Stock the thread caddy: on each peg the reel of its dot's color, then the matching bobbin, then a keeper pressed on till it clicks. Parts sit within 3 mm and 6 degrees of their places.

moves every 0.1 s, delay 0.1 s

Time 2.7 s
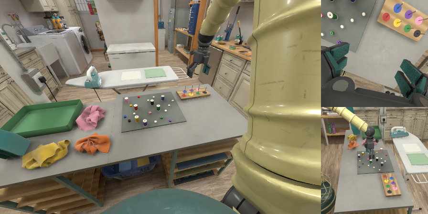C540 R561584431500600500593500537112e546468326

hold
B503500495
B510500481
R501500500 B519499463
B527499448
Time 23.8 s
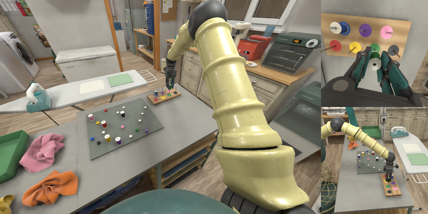C540 R519627468500600500595500532024e537509365

hold
hold
hold
R499509500
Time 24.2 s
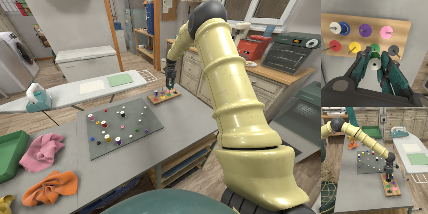C540 R519627468500600500595500532024e537509365

R500520500
R500529500
R500530500
R500523500
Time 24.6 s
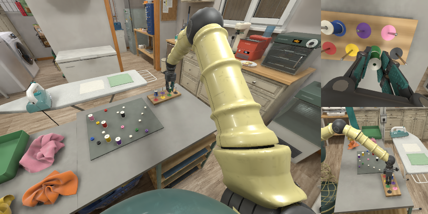C540 R519638468500600499595500532024e536515368

R500513500
R500506500
R500504500
R500502500
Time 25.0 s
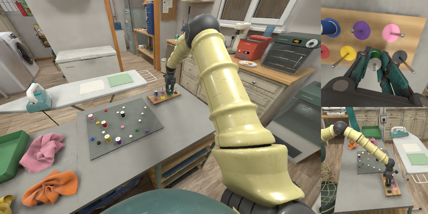C540 R520642469500600500595500532024e536517370

hold
hold
R500500500500501500517
hold
hold
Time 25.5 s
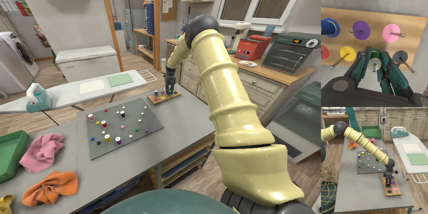C540 R520643469500600500595500531034e536518370

hold
R499499499
hold
hold
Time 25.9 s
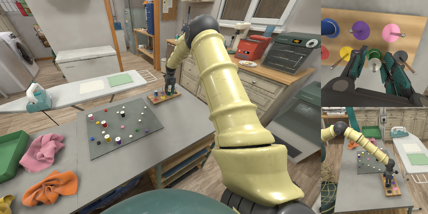C540 R519643469500600500595500531041e536518370

hold
R500487500
R500473499
R497458497
R492453493
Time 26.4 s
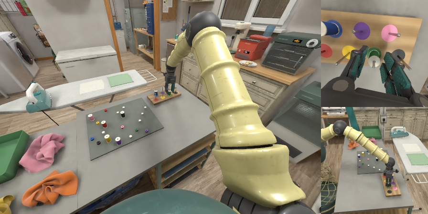C540 R519635468500600500595500531041e536512366

R478462485
R465479474
R457494469
R455501468
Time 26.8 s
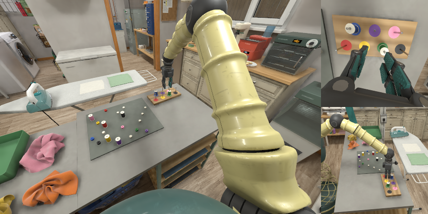C540 R509622460500600500595500532041e529501358

R455505468
R455506467
R455506467
R455506467
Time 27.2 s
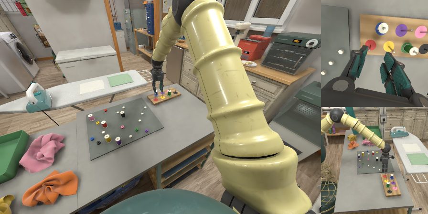C540 R490624446500600500595500531041e517496351

R455506467
R456506468
R455505468
R455506467
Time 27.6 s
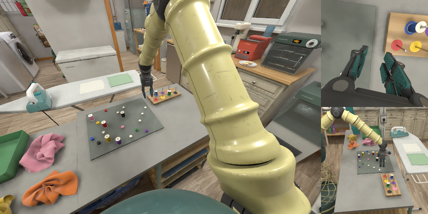C540 R470627432500600500595500531041e505494344

R456506467
R456506468
R455506467
R455506467
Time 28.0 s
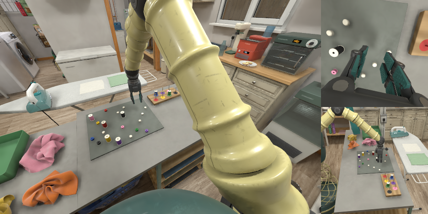C540 R451630418500600500595500531041e492493336

R457505469
R463505473e486502491
R473504480e494501497
R484502488e497501498
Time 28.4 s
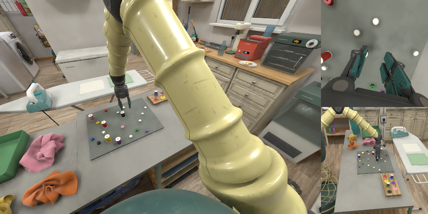C540 R434632406500600500595500531041e485494331

R491501494
R495500496e504500503
Re506499504
R500500500
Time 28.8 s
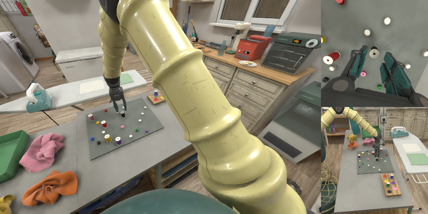C540 R430632403500600500595500531041e485494331

hold
hold
hold
hold
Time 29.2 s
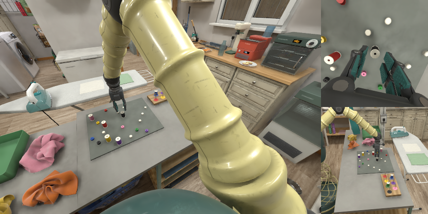C540 R430632403500600500595500531041e485494331

hold
R500500500
R501500500
hold
hold
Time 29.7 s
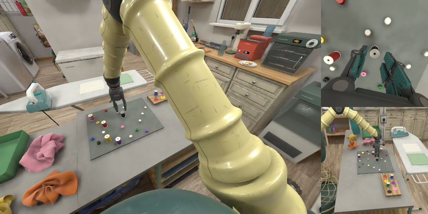C540 R431632403500600500595500531041e485494332

hold
R500509500
R500519501501499500500
R500527501
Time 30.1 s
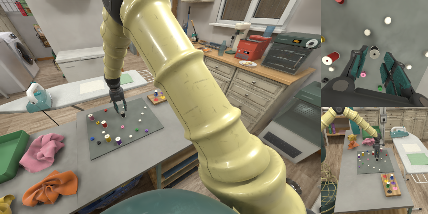C540 R431636403500600500595500532041e484496333

R500527501
R500520500
R500512500
R500507499
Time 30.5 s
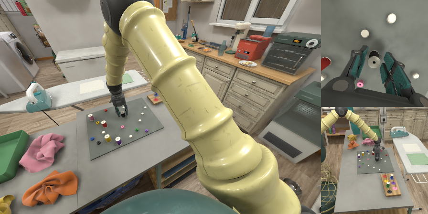C540 R431645403500600500595500532041e482501336

R500504499
hold
hold
hold
R499500500500500500460
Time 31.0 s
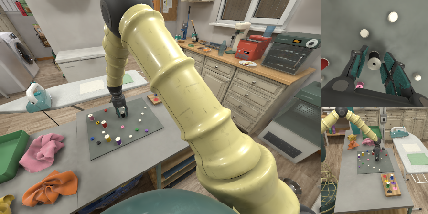C540 R431646403500600500595500532041e482502336

hold
R500500500
hold
hold
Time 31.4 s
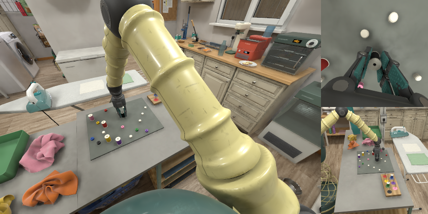C540 R431647403500600500595500532023e482502336

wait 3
R504490502
R510480507
R522476516
R534480524
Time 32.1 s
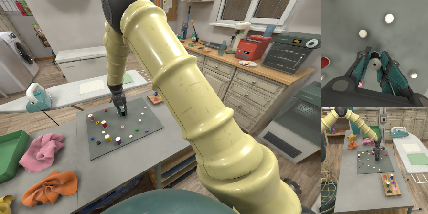C540 R434641406500600501595500532023e486498336

R541483530
R542486531
R542486530
R542487530
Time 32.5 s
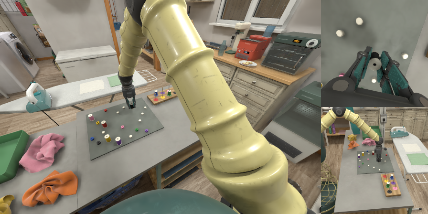C540 R451634418500600500595500532023e500495342

R542487530
R542487530
R542486531
R542487530
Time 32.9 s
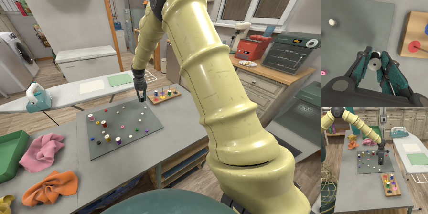C540 R469628431500600500595500532023e512495348

R542487530
R541487530
R542487530
R542487530
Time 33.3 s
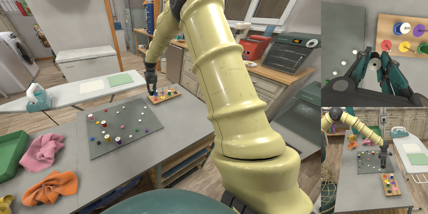C540 R487623445500600500595500532023e524496353

R542487530
R542489530
R542491531
R542493531
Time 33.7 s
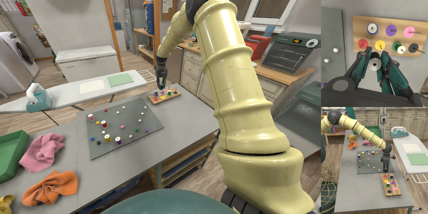C540 R505618458500600500595500532023e536500358

R543496531
R543497531
R540499529
R534500525
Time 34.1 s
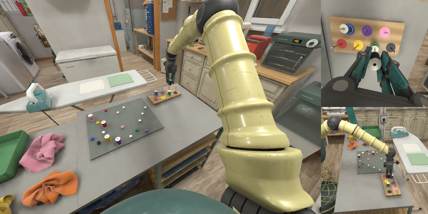C540 R524616472499600500595501532023e545508365

R525500518
R515499511
R507499505
R503499502
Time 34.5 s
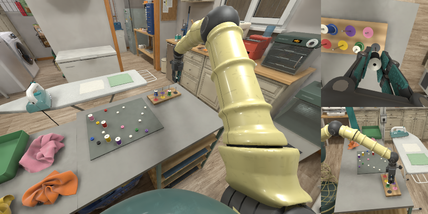C540 R533616479500600500595500532023e549513368

hold
hold
R500499500
hold
hold
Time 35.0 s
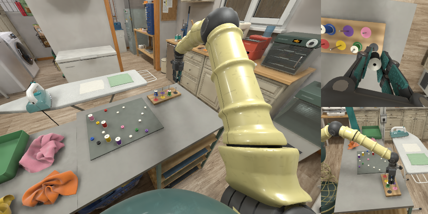C540 R534616479500600500595500532023e549513368

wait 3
R499499499
hold
R499499499
hold
hold
R500506498
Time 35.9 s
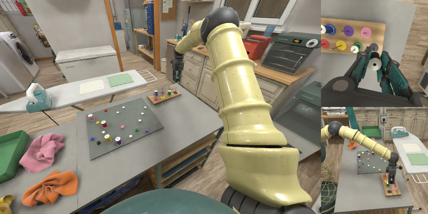C540 R534616479500600500595500532023e549513368

R500514496
R501521496
R501521496
R500516497
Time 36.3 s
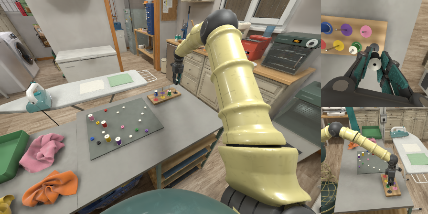C540 R534624478500600500595500532023e549515369

R499509499
R499505500
R500503500
hold
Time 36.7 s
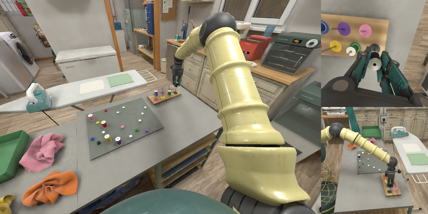C540 R534627478500600500595500532023e549516370

hold
hold
hold
hold
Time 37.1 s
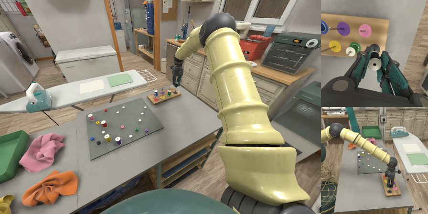C540 R534627478500600500595500532023e549516370

R500510499
R500520499
R500529500
R500530501
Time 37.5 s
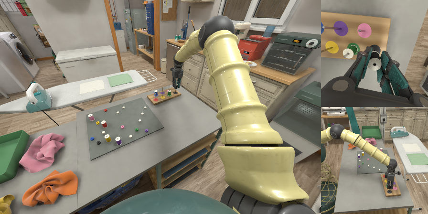C540 R534635477500600500595500532023e549520372

R500523500
R499513500500501500500
R499507499
R499504500500500500500
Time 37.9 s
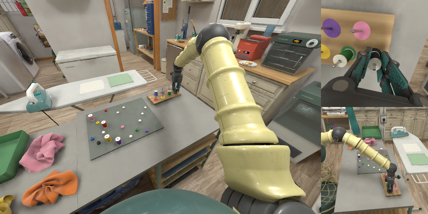C540 R534642478500600500595500531023e548524374

hold
hold
hold
R500499499500500500517
hold
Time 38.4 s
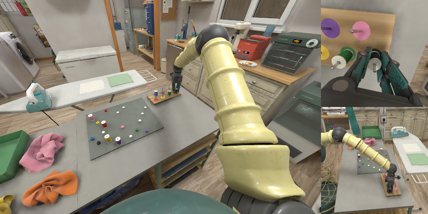C540 R534643478500600500595500532024e548524374

hold
hold
hold
hold
R500487500
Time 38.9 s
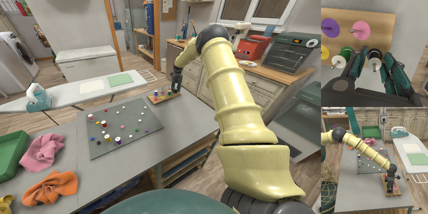C540 R534642477500600500595500532041e548524374

R499473499
R497457496
R493452490
R483461478
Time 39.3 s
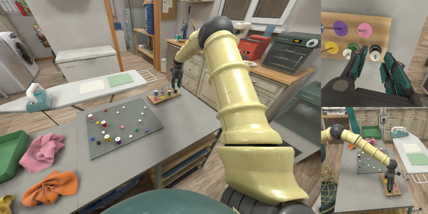C540 R533627476500600500595500532041e548515369

R473478464
R467492457e488465477
R466500455
R466504455
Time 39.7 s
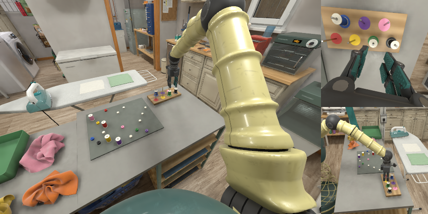C540 R521622459500600501595500532041e543500359

R466504455
R466504454
R466503454
R466504455
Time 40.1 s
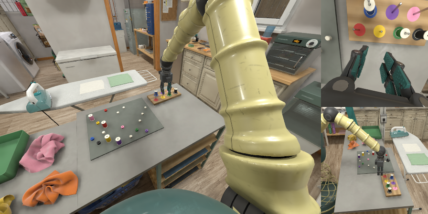C540 R506624439500600501595500532041e535490350

R465504455
R465504454
R466504454
R466504455
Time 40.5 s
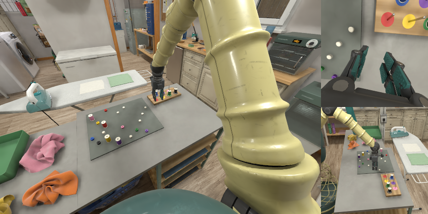C540 R491626420500600501595500532041e524483340

R466504456
R466504455
R466504454
R466503455
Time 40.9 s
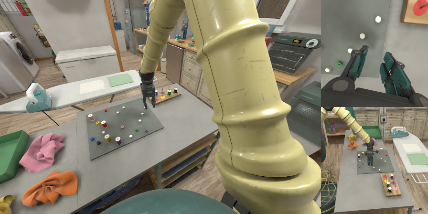C540 R477628400500600501595500531041e513478330

R466504455
R466504455
R466504454
R466504455
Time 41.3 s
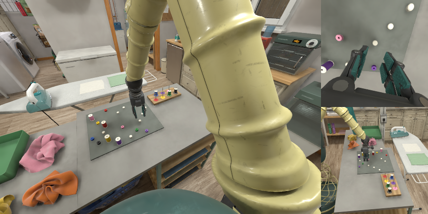C540 R462629380500600501595499531041e502475319

R466504456
R466504455
R466504455e485498482
R468504457e495498492
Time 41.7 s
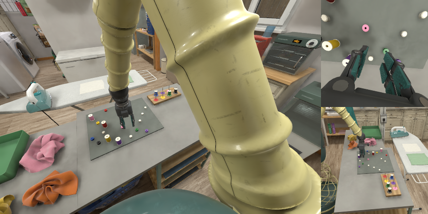C540 R448631361501600501595499531041e492474309

R471503461e501499500
R479503472e503500503
R486502482e501501502
R493501491e500500501
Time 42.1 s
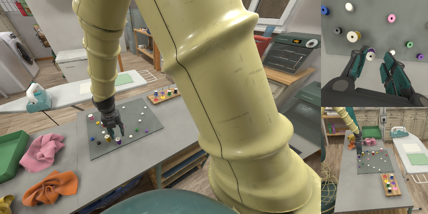C540 R439632348500600500595499531041e491474308

R497500496
R499500498
R499500499
hold
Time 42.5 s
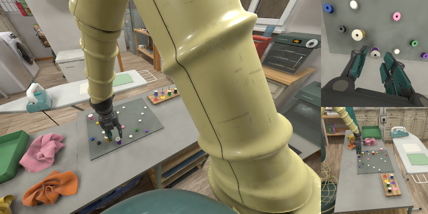C540 R438633347500600500595500531041e491474307

hold
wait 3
R501500500
hold
hold
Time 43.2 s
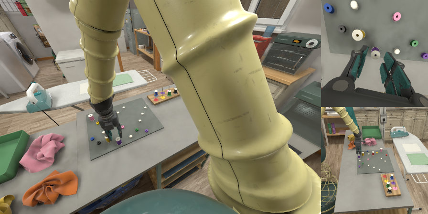C540 R438633347500600500595500531041e491474308

hold
R501509500e500505509
R503519500e499510517
R503527500500499500500e493514518
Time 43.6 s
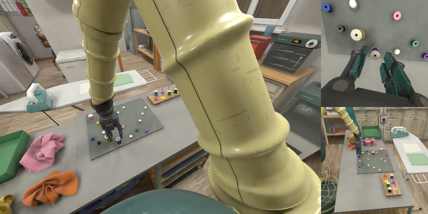C540 R438636347500600500595500532041e491476311

R501527500e491516517
R500520499e494513515
R500512500e497508510
R500507500
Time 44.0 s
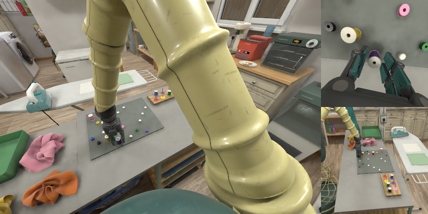C540 R439645347500600500595500532041e488482317

R500504499
hold
R500500500
hold
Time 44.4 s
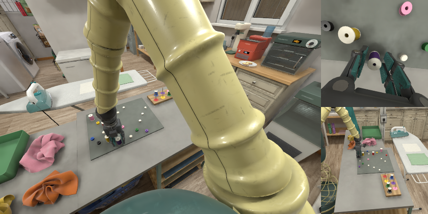C540 R439647347500600500595500532041e487482318

hold
hold
R500500500500500500460
hold
hold
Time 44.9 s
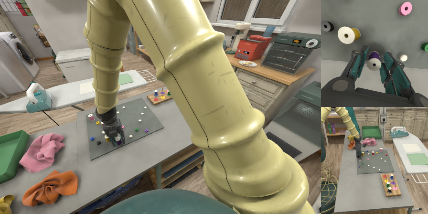C540 R439647347500600500595500532025e487482318

hold
hold
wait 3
R503490505
R506480512
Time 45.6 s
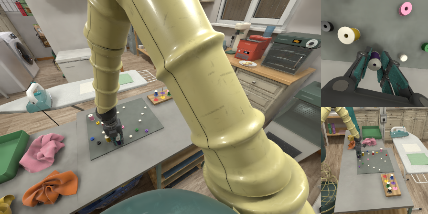C540 R439646347500600500595500532024e488481318

R514478526
R521484540
R524488548
R524490550
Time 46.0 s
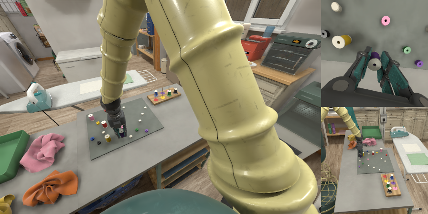C540 R446638361500600500595500532024e501479325

R524490548
R524490548e529505523
R525491549
R525492549
